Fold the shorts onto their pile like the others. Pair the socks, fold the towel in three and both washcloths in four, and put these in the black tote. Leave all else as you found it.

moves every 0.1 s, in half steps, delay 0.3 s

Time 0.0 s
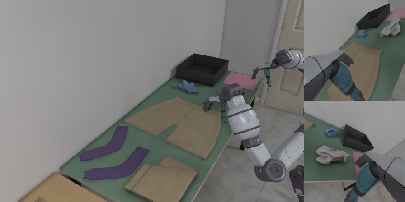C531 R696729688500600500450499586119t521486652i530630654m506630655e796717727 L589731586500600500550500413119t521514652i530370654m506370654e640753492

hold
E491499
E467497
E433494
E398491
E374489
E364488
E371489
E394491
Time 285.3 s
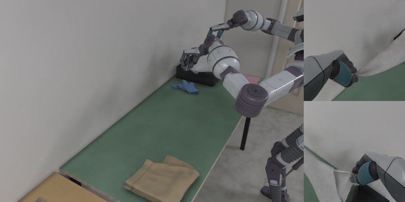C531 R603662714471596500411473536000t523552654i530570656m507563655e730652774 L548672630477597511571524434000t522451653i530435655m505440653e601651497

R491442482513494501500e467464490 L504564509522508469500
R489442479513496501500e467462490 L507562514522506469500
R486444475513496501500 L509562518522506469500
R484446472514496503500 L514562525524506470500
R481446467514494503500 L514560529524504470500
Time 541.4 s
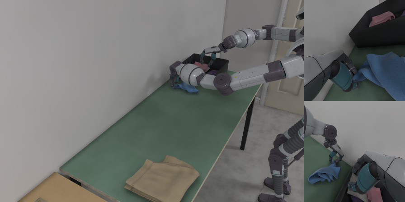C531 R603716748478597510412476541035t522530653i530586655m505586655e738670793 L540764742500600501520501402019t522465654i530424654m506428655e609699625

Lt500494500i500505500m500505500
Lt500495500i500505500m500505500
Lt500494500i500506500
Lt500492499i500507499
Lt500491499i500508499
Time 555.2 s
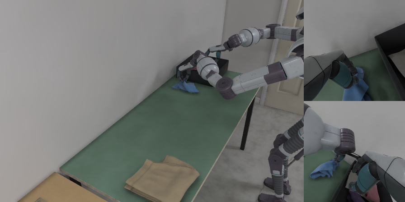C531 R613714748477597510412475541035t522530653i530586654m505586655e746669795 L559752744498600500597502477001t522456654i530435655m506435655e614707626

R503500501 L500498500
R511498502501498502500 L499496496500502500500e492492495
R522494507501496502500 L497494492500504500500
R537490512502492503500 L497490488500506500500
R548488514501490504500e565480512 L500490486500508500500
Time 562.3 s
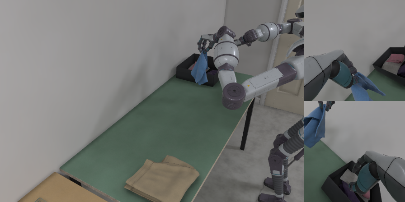C531 R641707758467594508409466522035t522530653i530586654m505585655e789660797 L584668694478593530556537426000t523455654i529434656m506436655e601680555

hold
hold
hold
hold
hold
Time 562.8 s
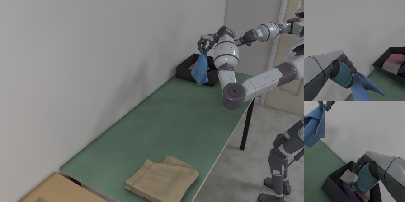C531 R641707758467594508409466522035t522530653i530586654m505585655e789660797 L584668694478593530556537426000t523455654i529434656m506436655e601680555

hold
hold
hold
hold
hold
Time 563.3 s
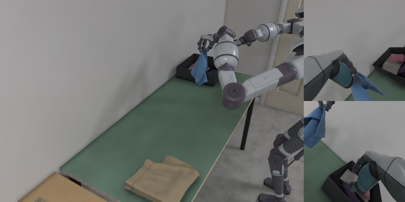C531 R641707758467594508409466522035t522530653i530586654m505585655e789660797 L584668694478593530556537426000t523455654i529434656m506436655e601680555

hold
hold
hold
hold
hold
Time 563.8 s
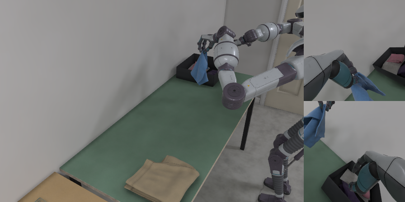C531 R641707758467594508409466522035t522530653i530586654m505585655e789660797 L584668694478593530556537426000t523455654i529434656m506436655e601680555

hold
hold
hold
hold
hold
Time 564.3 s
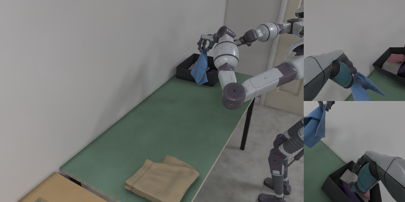C531 R641707758467594508409466522035t522530653i530586654m505585655e789660797 L584668694478593530556537426000t523455654i529434656m506436655e601680555

hold
R501500493497502504500t500499500i500501500m500502500
R502500487493506508500t500497500i500503500m500503500
R504498478487510514500
R505498472484512520500e515512494
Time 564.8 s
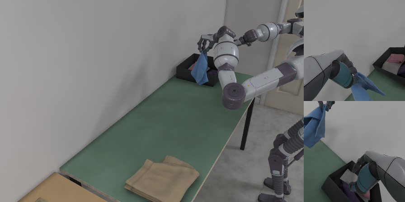C531 R641707758467594508409466522035t522530653i530586654m505585655e789660797 L584668694478593530556537426000t523455654i529434656m506436655e601680555

R505498468481514524500
R505500463479516525500
R501500461478516526500
R499500460479516528500
R497500461478518528500
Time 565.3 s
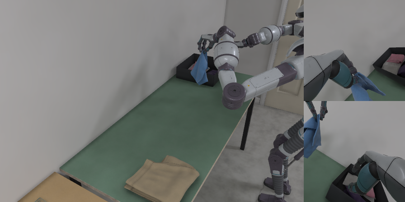C531 R642706751453588499417456535041t521528653i530589654m505588655e792663796 L584668694478593530555537426000t523455654i529434656m506436655e601680555

R496502459478518526500
R493500458478516526500
R492502459478516528500e476556490
R490502460479516528500
R488504461479518528500
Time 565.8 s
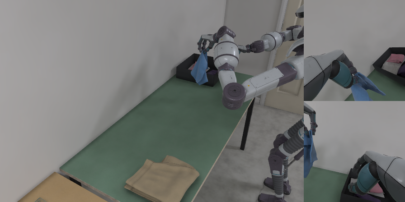C531 R641705741434575491435449556041t521527653i530589654m505588655e791673794 L584668694478593530555537426000t523455654i529434656m506436655e601680555

R484502461478518526500
R481504460478518526500
R480502463479516528500
R478506464479516528500e451582463
R478504464478518526500e447582461
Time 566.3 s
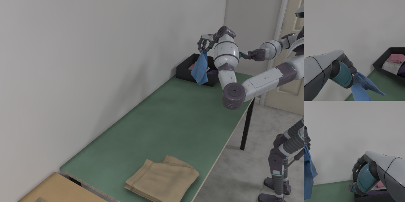C531 R637704731418556489456450574041t521527653i530589654m505588655e784689790 L584668694478593530555537426000t523455654i529434656m506436655e601680555

R477504465478518526500e445584453
R475504466478518526500e446584447
R473504467479518528500
R472504465479518528500
R469504464478518526500
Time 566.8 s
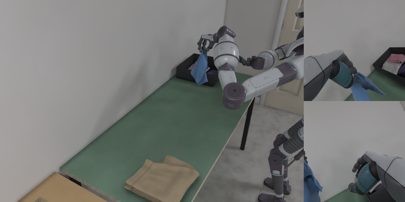C531 R632703723406534493478459588041t521527653i530589654m505588655e772710781 L584668694478593530555537426000t523455654i529434656m506436655e601680555

R466502462478518526500e436572428
R462504459478516526500e431566423
R459504454479516528500e428564416
R458506452479516525500e428562409 L500500500
R456502449484514520500e427550415
